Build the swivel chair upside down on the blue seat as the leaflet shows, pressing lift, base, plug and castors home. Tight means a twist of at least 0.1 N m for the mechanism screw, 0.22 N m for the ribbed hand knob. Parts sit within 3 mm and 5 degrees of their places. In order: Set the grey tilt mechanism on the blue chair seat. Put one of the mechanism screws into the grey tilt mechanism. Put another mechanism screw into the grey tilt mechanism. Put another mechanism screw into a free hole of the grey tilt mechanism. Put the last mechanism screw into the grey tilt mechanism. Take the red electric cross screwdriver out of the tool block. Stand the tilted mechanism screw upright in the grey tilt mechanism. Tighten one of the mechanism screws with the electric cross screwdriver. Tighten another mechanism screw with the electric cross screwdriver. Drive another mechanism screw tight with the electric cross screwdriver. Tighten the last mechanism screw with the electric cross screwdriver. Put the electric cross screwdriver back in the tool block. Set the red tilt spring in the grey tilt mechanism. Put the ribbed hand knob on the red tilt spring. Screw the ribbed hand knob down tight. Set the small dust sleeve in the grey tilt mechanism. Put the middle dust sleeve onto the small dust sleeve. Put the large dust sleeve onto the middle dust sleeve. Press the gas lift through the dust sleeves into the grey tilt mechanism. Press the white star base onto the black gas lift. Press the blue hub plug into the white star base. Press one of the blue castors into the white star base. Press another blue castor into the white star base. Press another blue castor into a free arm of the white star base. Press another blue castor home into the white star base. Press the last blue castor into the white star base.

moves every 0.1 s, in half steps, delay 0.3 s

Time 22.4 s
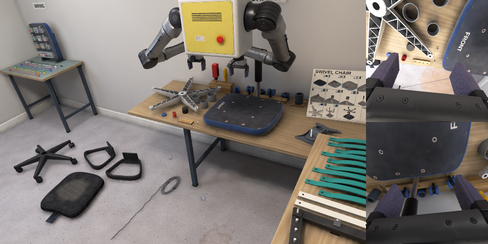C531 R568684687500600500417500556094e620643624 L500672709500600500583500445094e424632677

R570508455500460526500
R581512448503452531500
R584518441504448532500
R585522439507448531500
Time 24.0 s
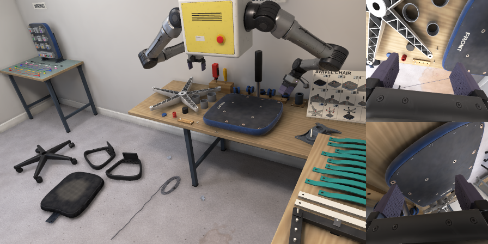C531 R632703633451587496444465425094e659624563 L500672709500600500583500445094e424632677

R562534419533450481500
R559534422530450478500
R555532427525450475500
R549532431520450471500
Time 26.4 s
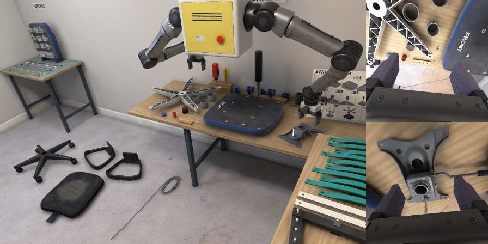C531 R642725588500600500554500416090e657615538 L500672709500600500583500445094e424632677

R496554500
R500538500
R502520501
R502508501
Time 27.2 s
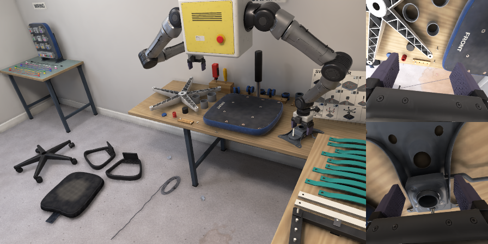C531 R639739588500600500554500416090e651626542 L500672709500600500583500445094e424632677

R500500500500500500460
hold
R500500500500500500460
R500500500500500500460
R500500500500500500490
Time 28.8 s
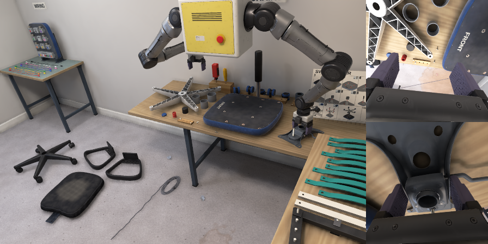C531 R639739588500600499554500416077e651626542 L500672709500600500583500445094e424632677

R503448510498504506500
R494442521496512516500
R484440535493520523500
R477440547487528527500
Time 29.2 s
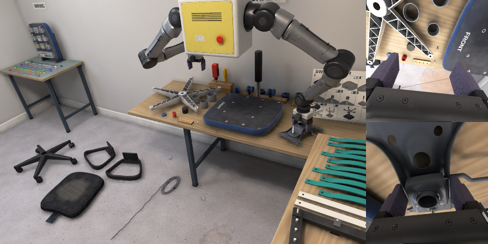C531 R638730589496600500551502414077e654621540 L500672709500600500583500445094e424632677

R463440561481536525500
R450442572475542518500
R437450578474548507500
R426458578475552497500
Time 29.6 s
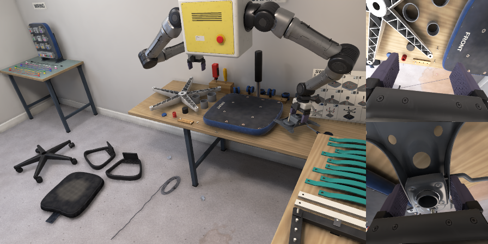C531 R633719598479598494533501405077e657618543 L500672709500600500583500445094e424632677

R418470575481552488500
R413480573485550483500
R409490571492546482500
R406496568497544480500
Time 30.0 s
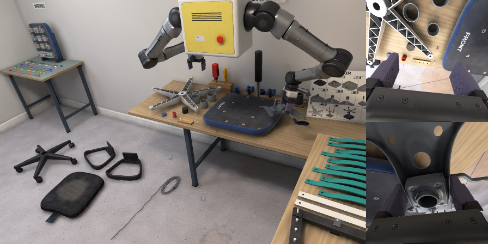C531 R617711615477596486493484402077e653629554 L500672709500600500583500445094e424632677

R406502562502540479500
R411506557506534481500
R421508548508524486500
R435508539508516490500
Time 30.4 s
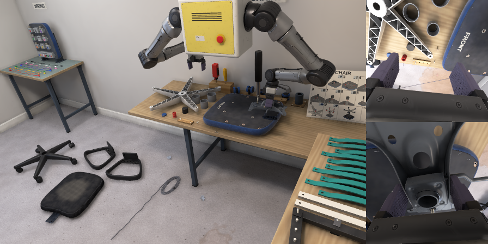C531 R597712630490599490458487410077e640645565 L499672709500600500583500445094e424632677

R451508530507508494500
R463504522506502496500
R478500513505500498500
R489496506
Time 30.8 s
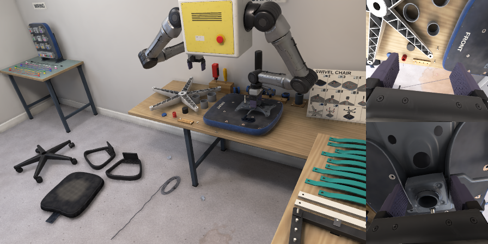C531 R582715639499600498444498417077e627654573 L499672709500600500583500445094e424632677

hold
hold
hold
R500494500499500504500
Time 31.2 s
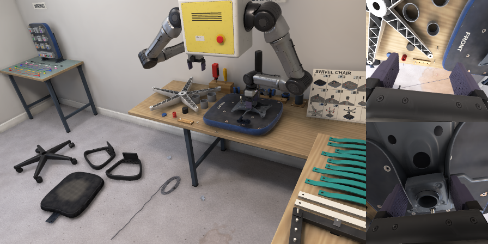C531 R579716641501600501444501417077e624655575 L500672709500600500583500445094e424632677

hold
hold
R496494505
R491496512
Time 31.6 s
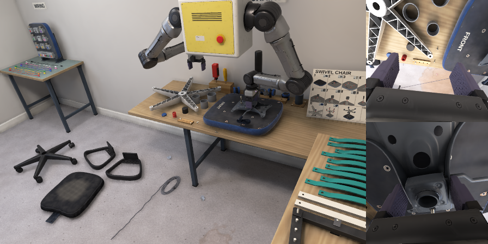C531 R579716641500600500444500417077e624655574 L500672709500600500583500445094e424632677

R482500523
R471504534
R461506543
R460506546
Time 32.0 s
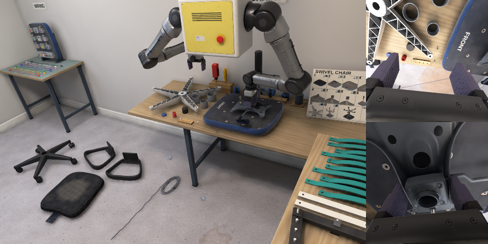C531 R577717643500600500444500417077e622656577 L500672709500600500583500445094e424632677

R466506542
R474506533
R484506517
R493506506
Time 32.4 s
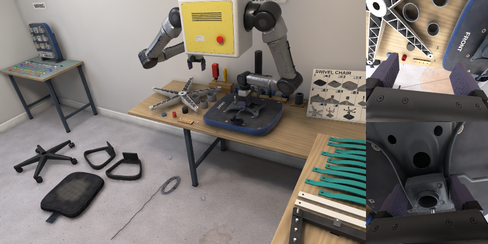C531 R569721653500600500444500417077e614659586 L499672709500600500583500445094e424632677

R500506500
R500508500499500502513
R500504500
hold
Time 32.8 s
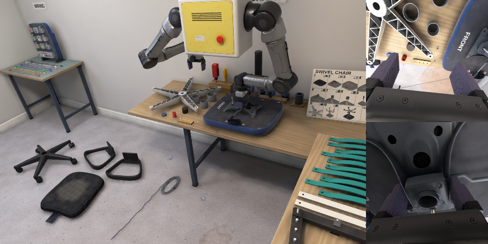C531 R567724655500600500444500417077e611659589 L500672709500600500583500445094e424632677

R500502500
hold
hold
hold
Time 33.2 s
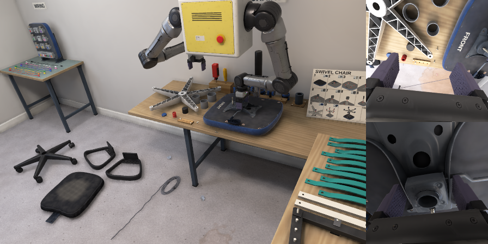C531 R567724655499600500444500417090e611659589 L500672709500600500583500445094e424632677

hold
R500480500 L484520485500488500460
R505458498 L470542468501476498460
R520446488 L455562452501466498460
R544446481 L447572444501458498460
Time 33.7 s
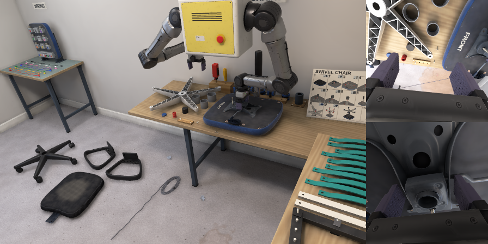C531 R567721655499600500444500417090e612659589 L497675707500600500587500450093e423632675

R577460470 L445578439501456498460
R600478460 L445578439501456498460
R610486456498498499500 L443578438500456500460
R610486456 L442578440500456500462
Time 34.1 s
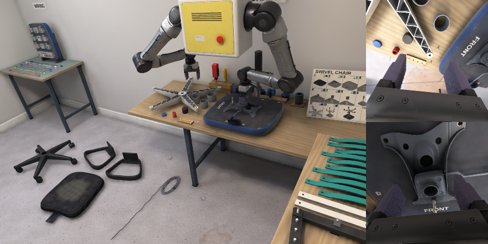C531 R576712651499600500444500417090e621656583 L487689696502600501597499475062e416631657

R608486457 L441576442499456502500
R608486457 L441576442497456501500
R610486456 L442576440497456501500
R610486458 L441572442499458502500
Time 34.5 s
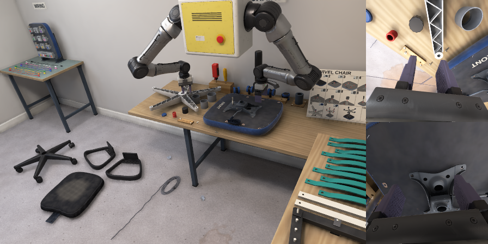C531 R600708641500600499445499416090e637647570 L474706683501600501600499509029e414631635

R608488457500498500500 L452558453501466503500
R608486457 L466542467499476502500
R608486457 L484520485500488500500
R604486460 L495506496500496500500
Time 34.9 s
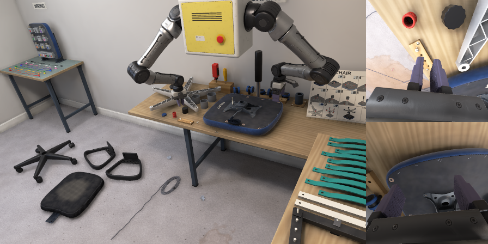C531 R627705630500600499446499416090e650634558 L461723670500600500591500541016e418631618

R587488466
R562492475
R529496488
R508500497
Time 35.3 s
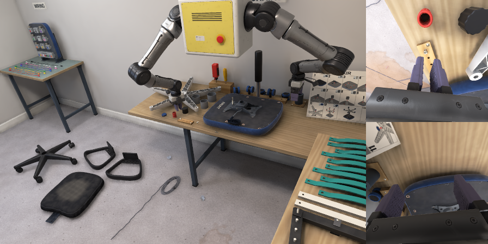C531 R646702623500600500446499416090e658621550 L460725668500600499590500544016e419631615

hold
hold
L499518502
L497538501
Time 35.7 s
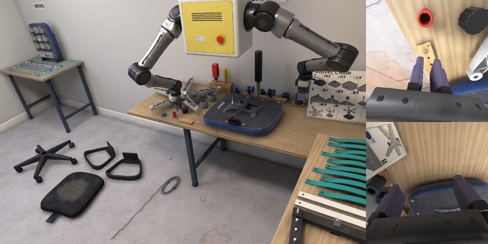C531 R650702621500600500446499416090e659619549 L460725669500600499590500544016e419632615

L499552502
L499558502502500501500
L497552501
L500540500
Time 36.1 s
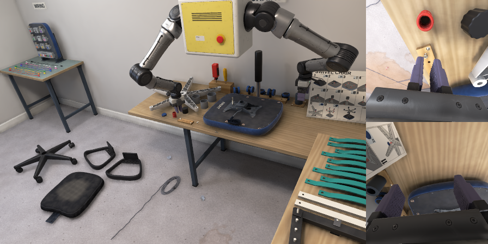C531 R650702621500600499446499416090e659619549 L459732669500600499590500544016e422635617

L500526500
L500514500
L500506500
hold
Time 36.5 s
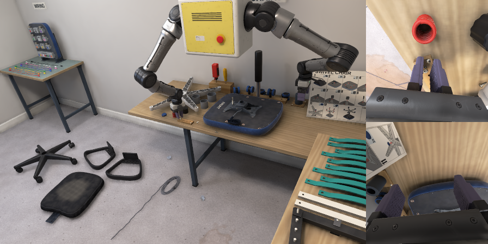C531 R650702621500600499446499416090e659619549 L459741669500600500590500544016e426640619

hold
L500498500500500500494
hold
L500500500500500500494
hold
L500500500500500500497
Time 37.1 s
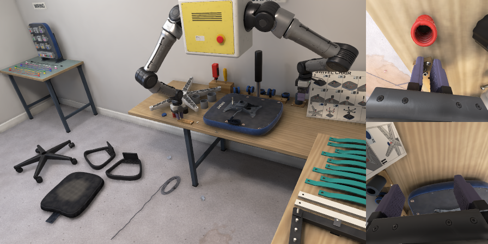C531 R650702621500600499446499416090e659619549 L459742669500600500590500544012e427640619

hold
L500500500500500500497
L500500500500500500497
L500500500500500500497
L500500500500500500497
L500500500500500500497
L500500500500500500497
L500500500500500500497
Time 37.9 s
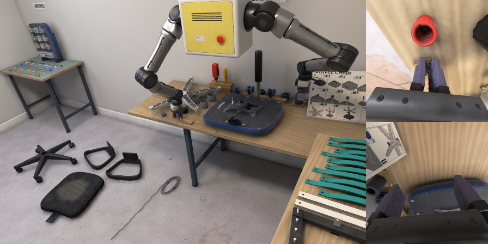C531 R650702621500600499446499416090e659619549 L459742669500600500590500544010e427640619

L500500500500500500497
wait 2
L500484500
L504466501
L517446507496508499500
L539430516493518497500
L564424523490530494500
